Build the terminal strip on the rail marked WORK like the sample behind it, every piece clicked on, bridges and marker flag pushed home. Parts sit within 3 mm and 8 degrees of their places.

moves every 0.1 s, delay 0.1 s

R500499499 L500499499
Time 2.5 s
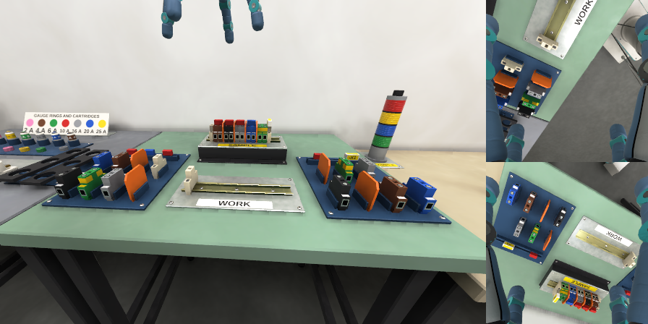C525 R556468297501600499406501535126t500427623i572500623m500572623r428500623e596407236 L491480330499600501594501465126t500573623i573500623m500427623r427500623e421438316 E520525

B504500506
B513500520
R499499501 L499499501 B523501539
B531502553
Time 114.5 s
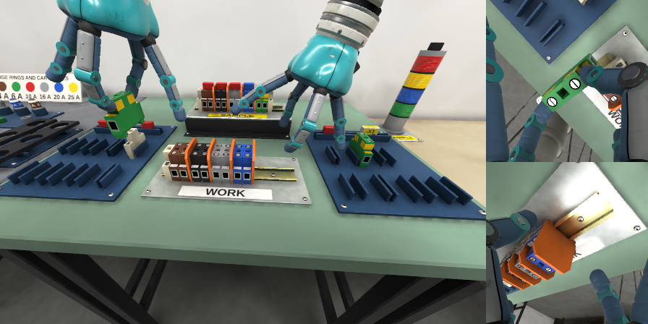C536 R523530317468595502493500400067t500460623i591500613m500540623r409500613e600456285 L466514313469595502507501600033t500522621i580500620m500476622r421500621e414435301 E507536

R550493510m500495500 L552498500
R550495510501500501500t500505500m500495500 L552499500e550504504
R550496510t500501500m500499500 L552500500499500500500
R546499509500500501500t500510497i498500501m500485496r502500502 L552501500
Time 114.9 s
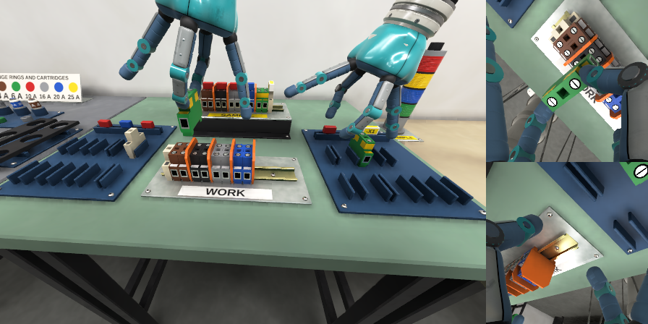C536 R545528322467594503493500400056t500466623i596500609m500535623r403500608e616456277 L489514313469595501507501600033t500522621i580500620m500476622r421500621e435437305 E507536

R539503508t500502500i501500500m500497500r501500500 L551505501
R526506505t500509498i499500501m500486496r502500502 L546515501
R514506503t500498502i502500499m500504502r500500499 L539523500
R505504501r498500498 L522531500
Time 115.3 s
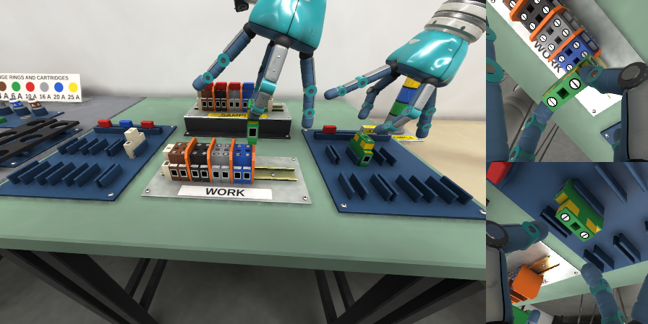C536 R560530325466594502493500400040t500472622i596500609m500525621r406500610e624458270 L510519313468595500506502600033t500522621i580500620m500476622r421500621e457444304 E507536

Rm500507502 L505535500
Rt500498500r498500498 L497528500
L498517500
L499507499
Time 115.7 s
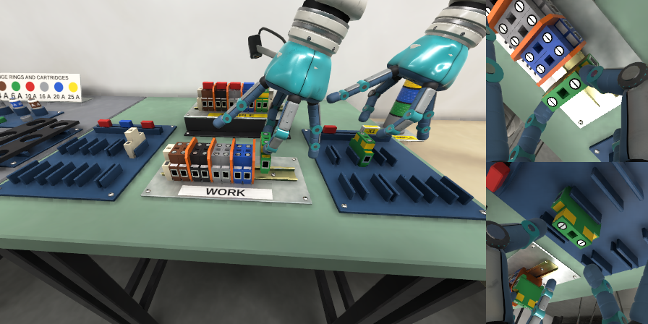C536 R561531325466594502493500400049t500469623i596500609m500531623r406500611e625459270 L513532314469595500506502600033t500522621i580500620m500476622r421500621e464453303 E507536

L500501499
Rr498500498
hold
R500499499
R500504499r498500498 L497500499
R499509499 L494502499
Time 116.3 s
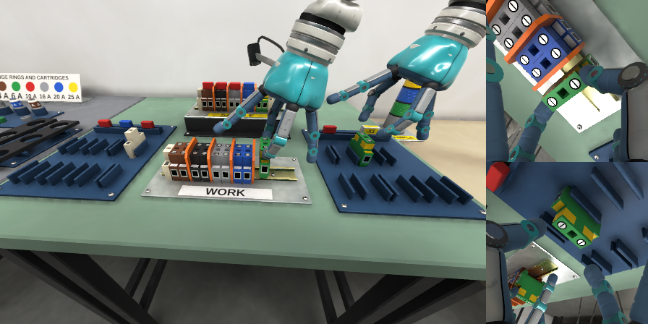C536 R561531325466594503493500400050t500468623i596500609m500532623r408500612e624459270 L513534314469595500507502600033t500522621i580500620m500476622r421500621e464455304 E507536

R499512500r498500498 L494505499
R500512500t500504500m500496500r495500496 L497507499
R500509499t500508500m500492500 L499508499
R500505499t500510497i499500501m500485495r496500497 L500509499t500469479m500545461r501500500
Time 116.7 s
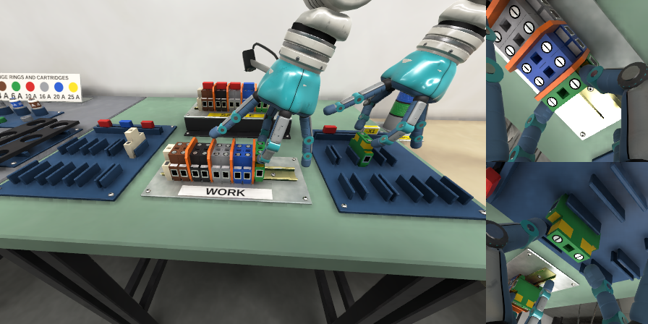C536 R561536325466594502493500400049t500469623i596500609m500531623r408500613e624462271 L511536314469595500507502600033t500522621i580500620m500476622r421500621e463456304 E507536

R500502499t500502500i500500499m500497500r497500497 L500510499
Rt500502499m500497499 L499513499
Rt500517493i499500501m500478490r501500500 L498513499t500468477m500544464r502500501
R500499501t500530482i498500502m500461473r505500504 L499511499
